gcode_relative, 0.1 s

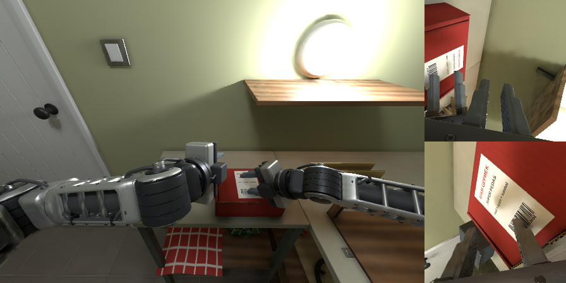R 450 -136 914, 60 47 -64, -51 -40 -76, 44. L 424 -38 1036, 80 -42 -43, 47 -2 88, 16. Base. Camera 128 -5 1295, 83 -5 -56, -6 -100 0

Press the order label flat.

T1 G91 G1 X-0.3 Y0.0 Z-2.0
